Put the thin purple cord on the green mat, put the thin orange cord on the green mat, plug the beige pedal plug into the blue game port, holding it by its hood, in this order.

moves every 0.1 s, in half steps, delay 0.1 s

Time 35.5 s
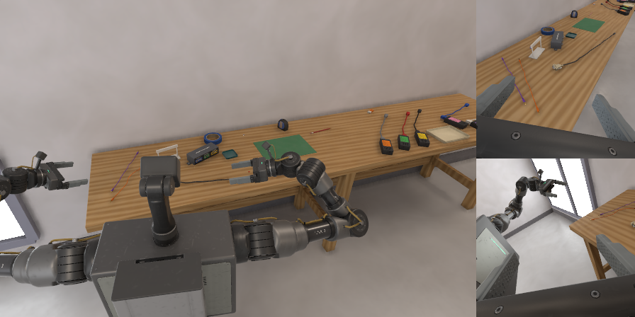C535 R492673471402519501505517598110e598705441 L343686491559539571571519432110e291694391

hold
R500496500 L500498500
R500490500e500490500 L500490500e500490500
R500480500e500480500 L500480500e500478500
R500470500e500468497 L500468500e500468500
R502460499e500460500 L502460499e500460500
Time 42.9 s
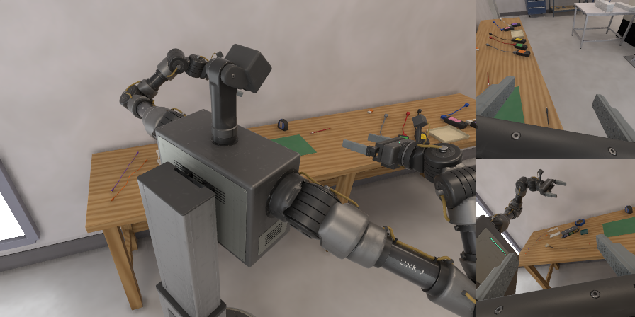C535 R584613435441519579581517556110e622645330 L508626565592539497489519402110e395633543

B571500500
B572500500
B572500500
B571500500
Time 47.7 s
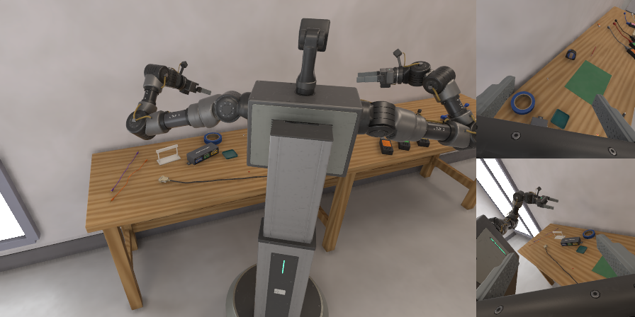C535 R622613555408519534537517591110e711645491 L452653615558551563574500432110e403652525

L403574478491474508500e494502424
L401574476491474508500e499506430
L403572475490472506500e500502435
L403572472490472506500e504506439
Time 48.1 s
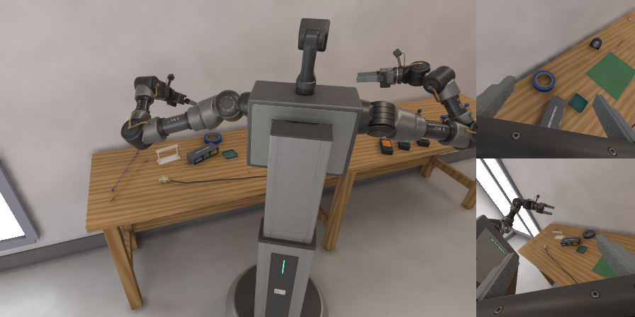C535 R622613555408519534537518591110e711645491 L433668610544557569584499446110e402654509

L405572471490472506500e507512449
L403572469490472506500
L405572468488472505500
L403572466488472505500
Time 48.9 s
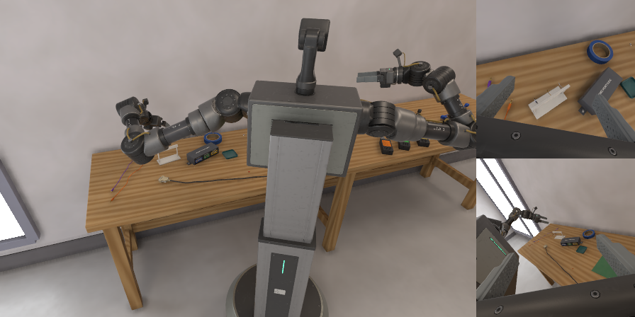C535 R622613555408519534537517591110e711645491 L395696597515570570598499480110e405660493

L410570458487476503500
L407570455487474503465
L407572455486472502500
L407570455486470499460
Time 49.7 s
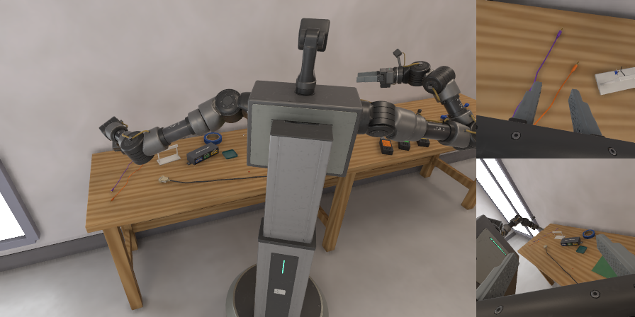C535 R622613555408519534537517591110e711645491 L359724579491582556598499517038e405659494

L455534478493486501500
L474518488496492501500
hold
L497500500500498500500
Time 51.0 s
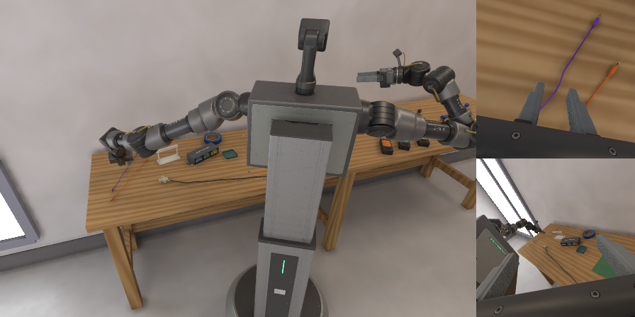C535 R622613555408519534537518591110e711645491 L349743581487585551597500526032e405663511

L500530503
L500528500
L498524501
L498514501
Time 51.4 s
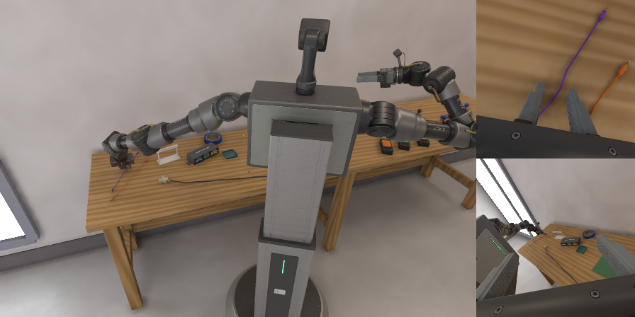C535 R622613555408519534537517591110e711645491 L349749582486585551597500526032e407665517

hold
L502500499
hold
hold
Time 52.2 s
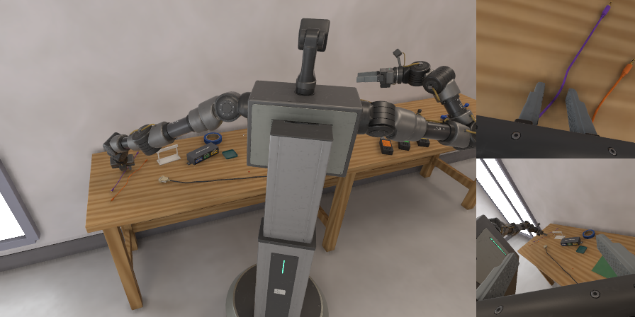C535 R622613555408519534537518591110e711645491 L349751582486585551597500526028e407666519

L500500500500500500472
hold
hold
hold
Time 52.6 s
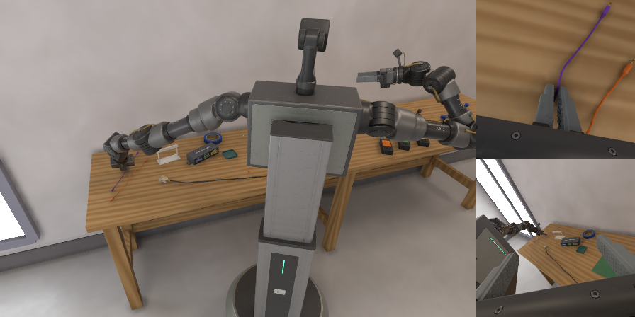C535 R622613555408519534537517591110e711645491 L349751582486585551597500526003e407666519

hold
hold
L500486503
L501462507501500502500
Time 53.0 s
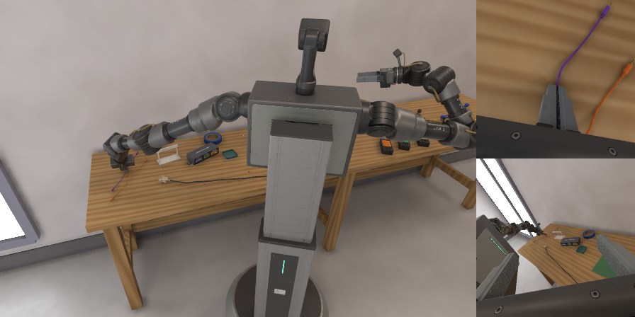C535 R622613555408519534537517591110e711645491 L349751582486585551597500526002e407666519

L502432512504502502500
L503408516506502500500e485472455
L502394524506502500500e487468466
L504390533506502500500
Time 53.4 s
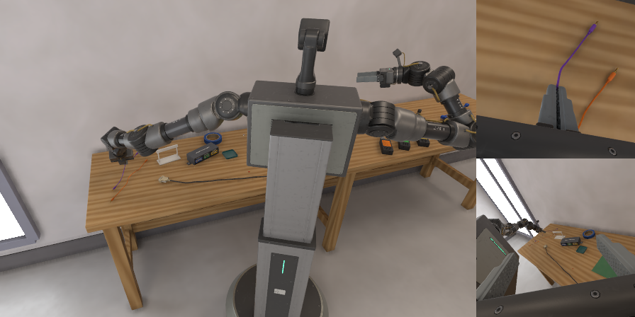C535 R622613555408519534537518591110e711645491 L349740584486584553597500525002e405662511

L505394543507504502500
L506396550508504501500
L507404557508504501500
L506406566510504502500
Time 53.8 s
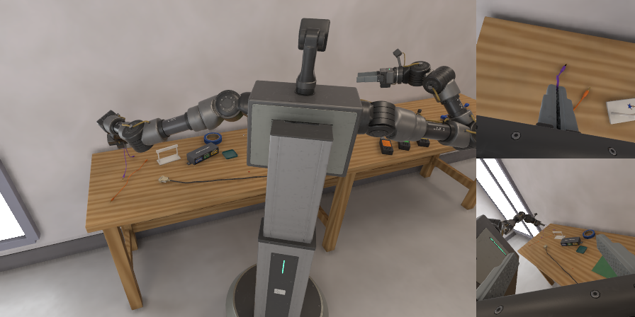C535 R622613555408519534537518591110e711645491 L350719592486581557597500524002e402655509

L507416567510502502500
L507424564510502502500
L506440553
L503458537504502502500
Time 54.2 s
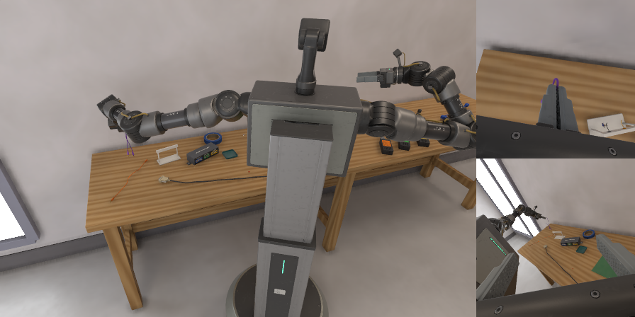C535 R622613555408519534537518591110e711645491 L351701605486577562598500522002e400648515

L501478520503502500500
L501492507
hold
hold
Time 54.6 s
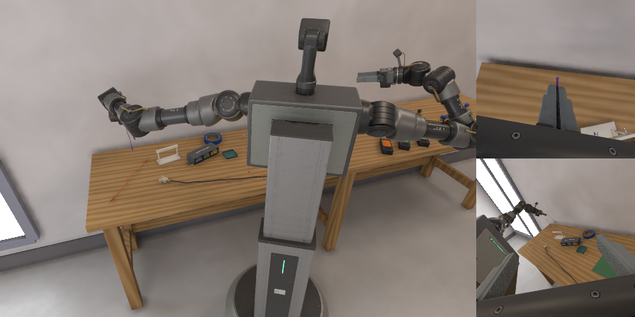C535 R622613555408519534537518591110e711645491 L352696610486576564598500521002e400644518

hold
hold
hold
hold
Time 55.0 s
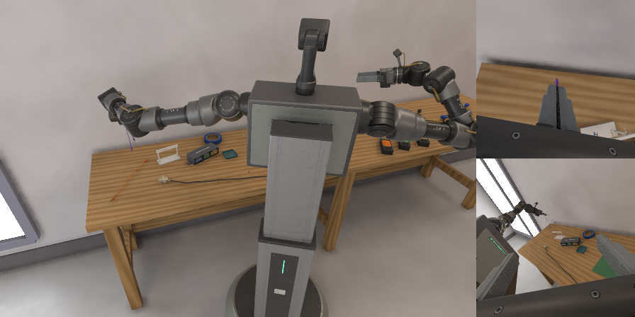C535 R622613555408519534537518591110e711645491 L352696610486575564598500521002e400644518

hold
hold
hold
L523496515
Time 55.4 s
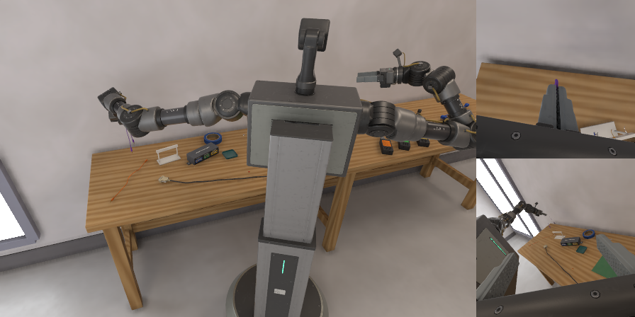C535 R622613555408519534537517591110e711645491 L352696610486575564598500521002e400644518

L548492532503504500500
L574488550503506500500
L590484560503508500500
L602482565503510500500e506510519
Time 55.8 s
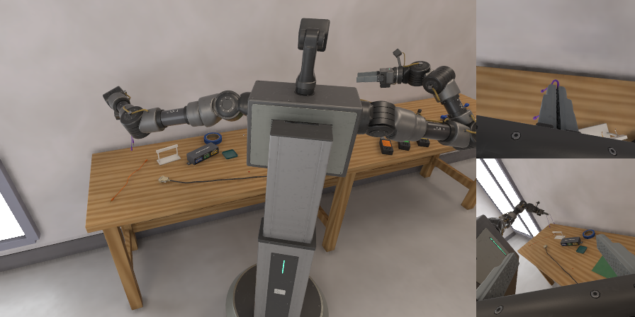C535 R622613555408519534537517591110e711645491 L359695616487575565598500519002e400646519

L605482565506510500500
L606484560504510499500
L609484554504510499500
L613482546503510500500
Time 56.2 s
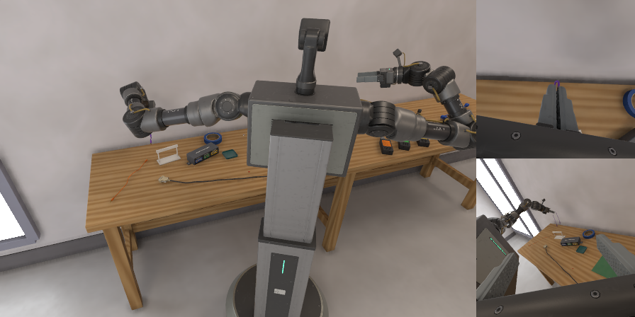C535 R622613555408519534537518591110e711645491 L380691629491573568599500513002e401647523

L616484541503508500500
L616484535502506499500
L614484529499506498500
L602486521499506498500
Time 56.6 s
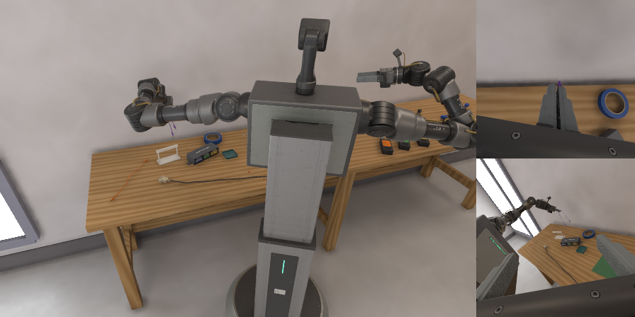C535 R622613555408519534537517591110e711645491 L402688638494572569600500508002e401642528

L584488510e502464527
L576492506499504498500e509516526
L586492506499504498500e520556536
L604492509500504500500
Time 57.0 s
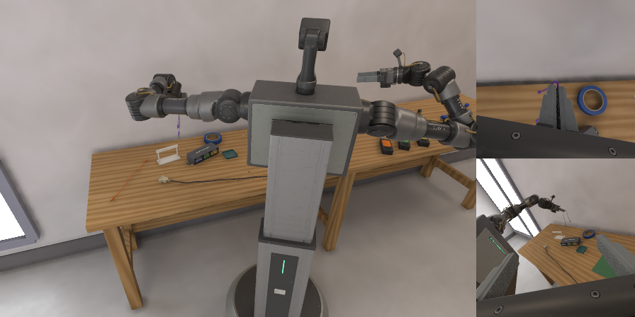C535 R622613555408519534537518591110e711645491 L421686641496572569600500505002e401636535

L618492510498506501500
L624496507e543544576
L623500503497506500500e543520576
L622504499e543504576
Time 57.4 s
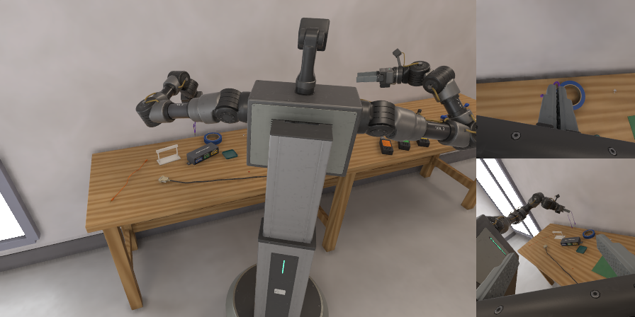C535 R622613555408519534537517591110e711645491 L443685642499573568600500502002e409648547

L620510496497506500500e546498576
L621516492496506501500e553494581
L617522490494506500500e559490579
L620526487494504500500e561476582
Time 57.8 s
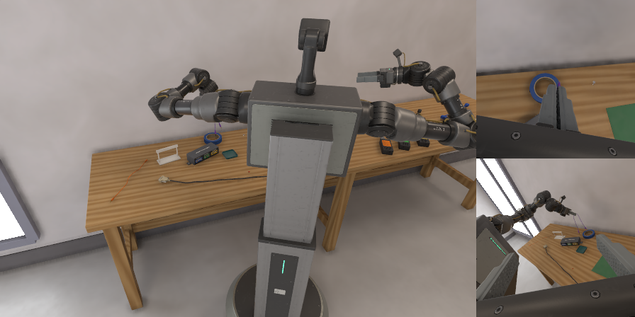C535 R622613555408519534537517591110e711645491 L467687642501574567600500498002e418648563

L616532486494504500500e564464579
L614534482493504501500e573460580
L612536481493504501500e584466578
L614538480493504501500e596468576
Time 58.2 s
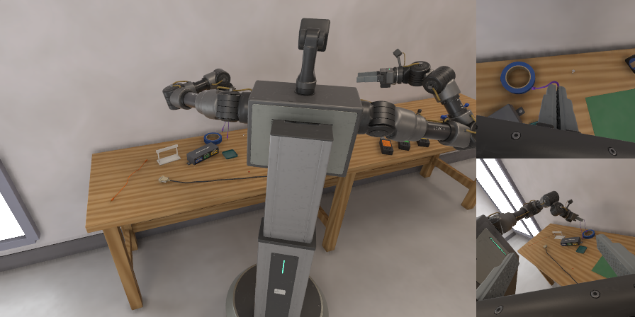C535 R622613555408519534537518591110e711645491 L491692640503576565600500496002e431643579

L616540483493506501500e602466571
L615538487494506500500e607464561
L610540491494504500500e609464554
L605542497494500500500e617464548
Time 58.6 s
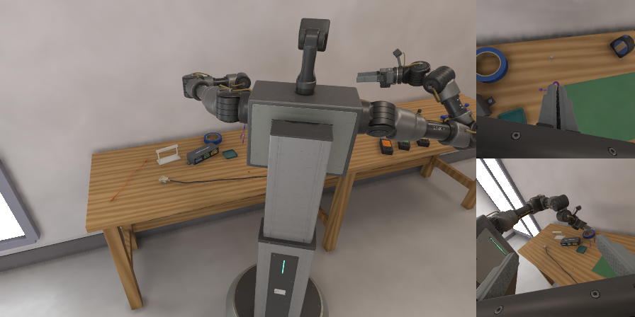C535 R622613555408519534537518591110e711645491 L513700637505579561600500492002e451636593

L597542509494498500500e616462538
L595542522496498501500e614484526
L593542529496498501500e604508517
L594542528494498500500
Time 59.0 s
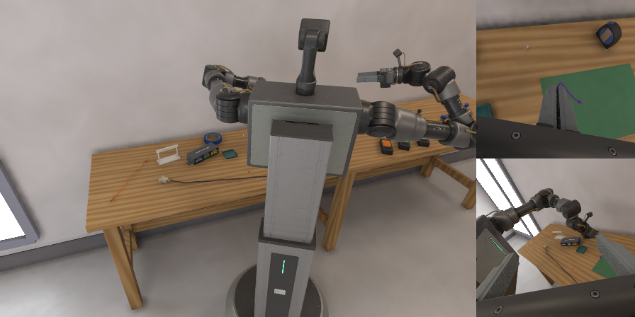C535 R622613555408519534537517591110e712645491 L534708639504581559600500493002e474630601

L593544526496498498500
L594544528497498500500
L590552526497498500500e593550489
L587558526
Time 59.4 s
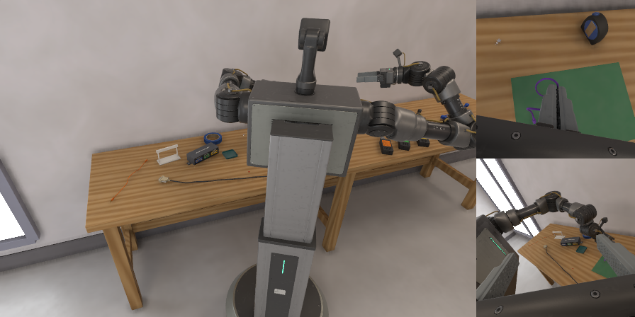C535 R622613555408519534537518591110e711645491 L552717645503583556600500495002e493636603

L579568522499498498500
L573572522499498498500
L562572518
L550570515
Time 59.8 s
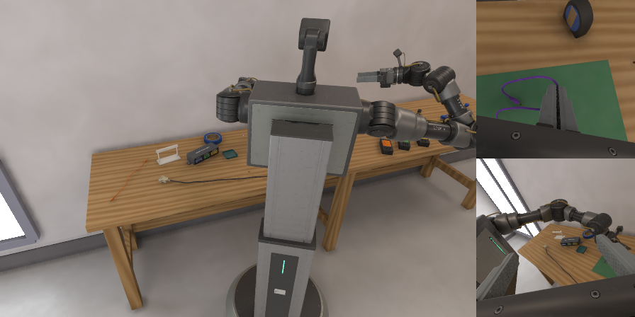C535 R622613555408519534537518591110e711645491 L568730650502584555600500497002e512645599

L539570512
L531570508
L525562505
L518550503
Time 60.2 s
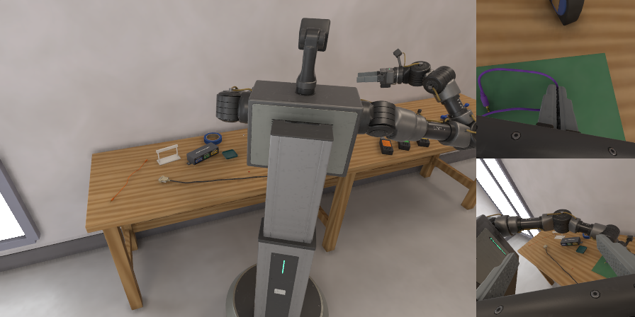C535 R622613555408519534537518591110e711645491 L577743653502584555600500497002e526655591

L510530502
hold
hold
hold
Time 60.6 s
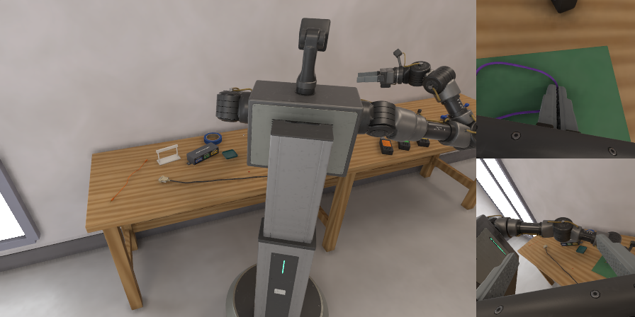C535 R622613555408519534537518591110e711645491 L580750654502584555600500496002e533660586

hold
hold
L499502498
hold
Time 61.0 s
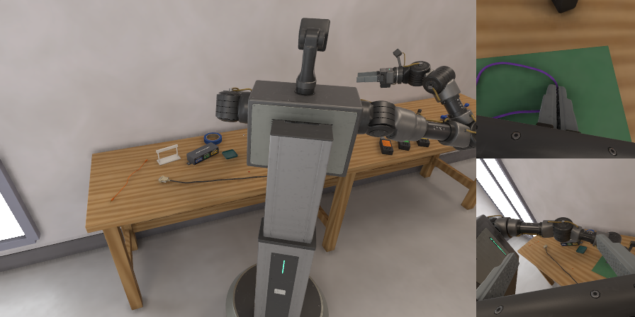C535 R622613555408519534537518591110e711645491 L580750654502584555600500497002e533660586

hold
hold
hold
hold
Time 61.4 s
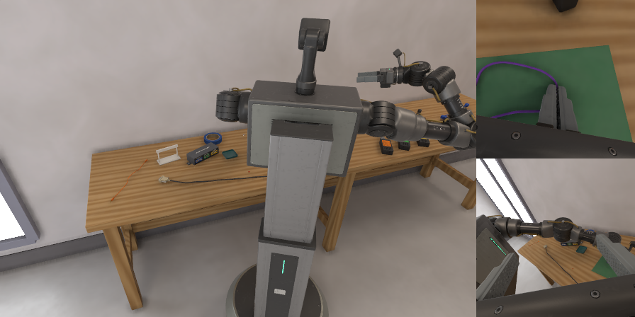C535 R622613555408519534537518591110e711645491 L580750653502584555600500497002e533660586

hold
hold
hold
hold
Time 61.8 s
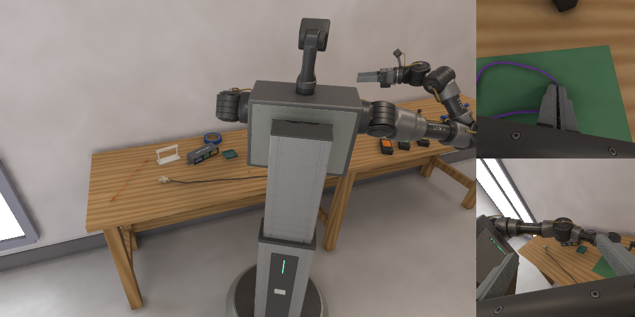C535 R622613555408519534537518591110e711645491 L580750653502584555600500497002e533660586

hold
hold
hold
hold
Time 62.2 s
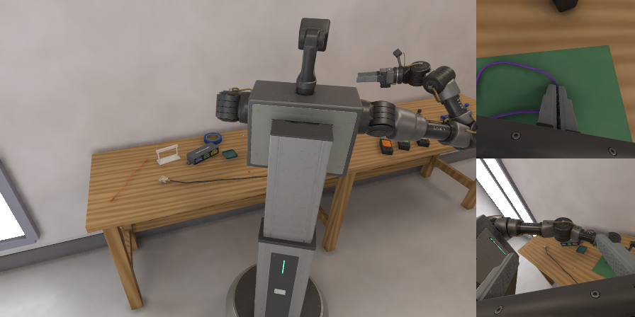C535 R622613555408519534537518591110e711645491 L580750653502584555600500497002e533660586

hold
hold
hold
hold
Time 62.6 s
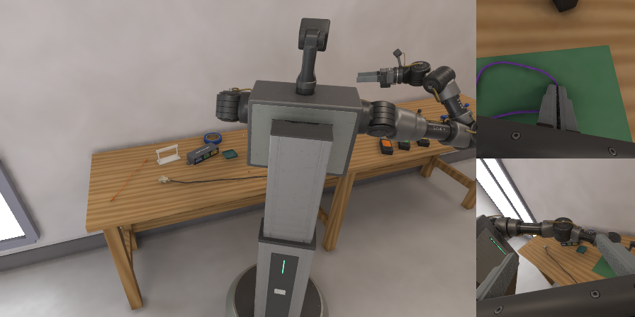C535 R622613555408519534537518591110e711645491 L580750653502584555600500497002e533660586

hold
hold
hold
L498500501500500500524
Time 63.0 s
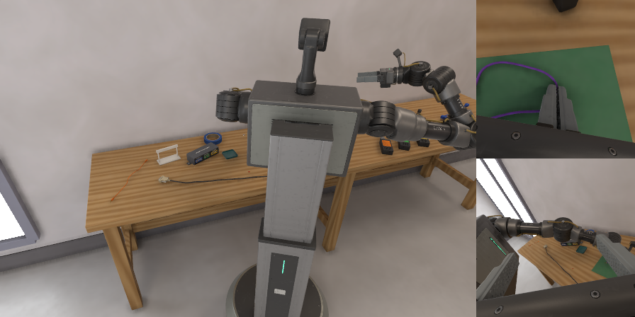C535 R622613555408519534537518591110e711645491 L580750653502584555600500497002e533660586

hold
hold
hold
hold
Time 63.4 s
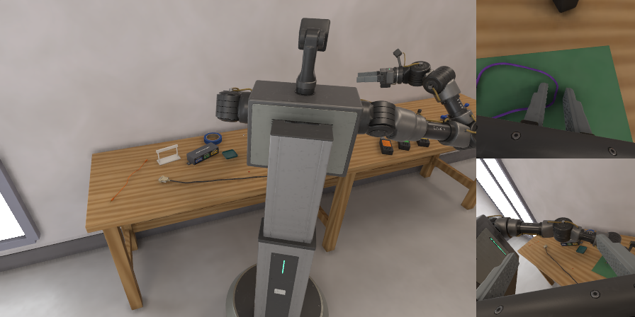C535 R622613555408519534537518591110e711645491 L580750654502584555600500497026e533660586

L499482496
L498454491
L489424483
L472408474
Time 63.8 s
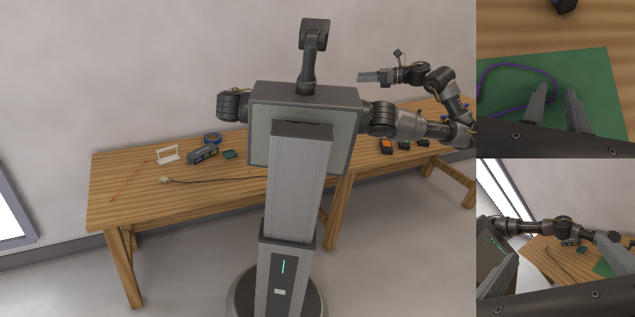C535 R622613555408519534537518591110e711645491 L580746653502584555600500497026e530657588

L447410466500502500500
L424426460503506500500e394448545
L404450455503508500500
L394470456503506500500
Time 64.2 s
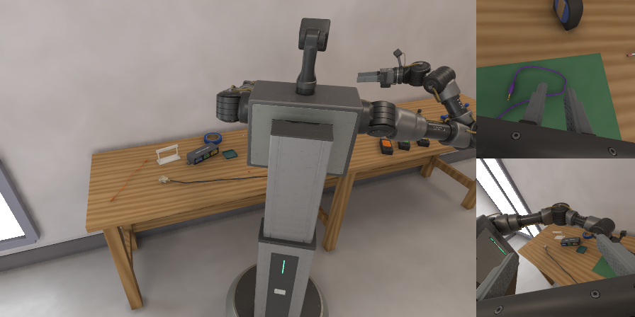C535 R622613555408519534537518591110e711645490 L571729646503583556600500495026e512646598

L389482455503506500500
L389486455506506500500
L389488455506508500500
L387490454504508499500
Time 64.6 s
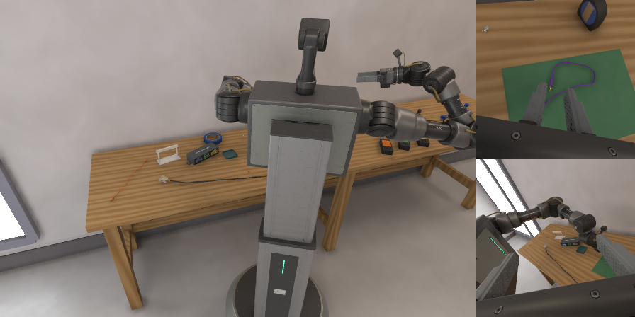C535 R622613555408519534537518591110e711645490 L550724637506581558599500490026e489643601

L386490455503506500500
L389492455503506500500e383488473
L389494455503504500500e382486466
L387494454503502500500
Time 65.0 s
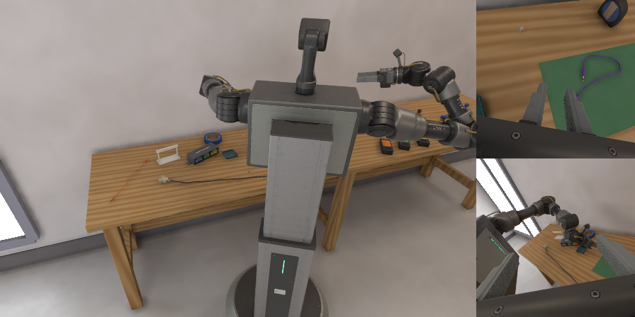C535 R622613555408519534537518591110e711645490 L528722628509579561599500485026e465641598

L387496454
L387498454
L387500454502502499500
L387498454
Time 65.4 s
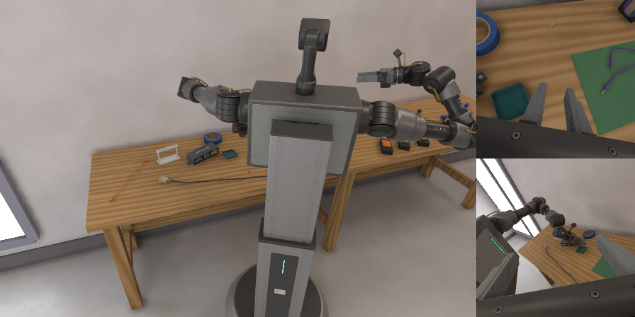C535 R622613555408519534537518591110e712645490 L506721619510578561599500484026e440640586

L389498455
L392498456
L392498456503502500500
L389498455
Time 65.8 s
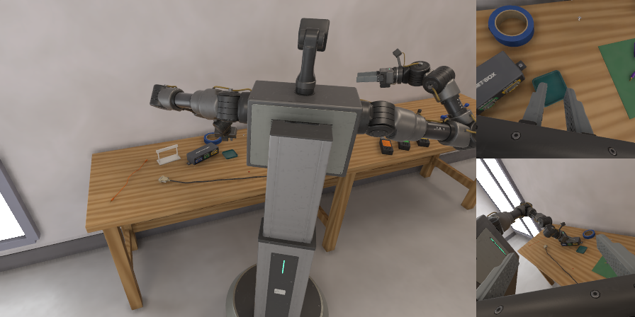C535 R622613555408519534537517591110e712645490 L484721610510578562599500483026e415639562

L387498457502498499500
L387498457499494498500
L389500455497494500500
L389500455498492501500
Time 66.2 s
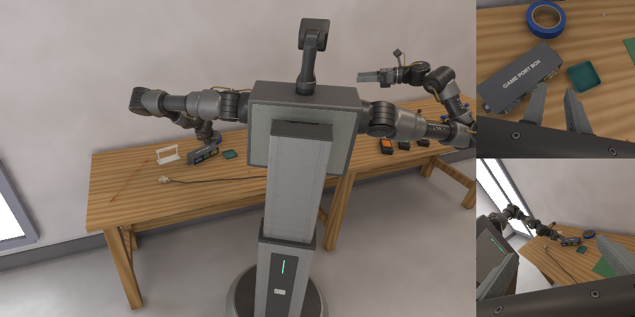C535 R622613555408519534537517591110e711645491 L462721601510578562599500485026e402632537

Re500500500 L390502454498492501500e479456410
L387502454497492500500
L387504454497492500500
L387506454497492500500
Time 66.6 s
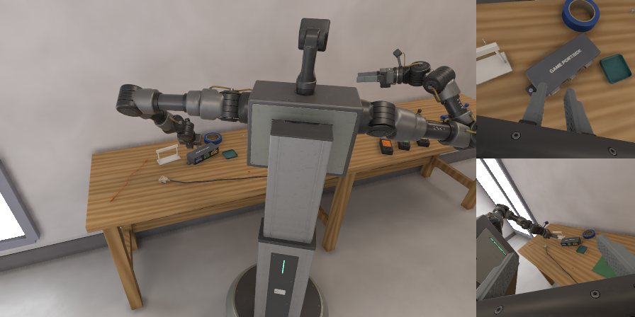C535 R622613555408519534537518591110e711645491 L440721592506579561599500490026e397623519

L390508454497494500500
L390510457497494500500
L387512454496492501500e502480459
L387514454496488501503
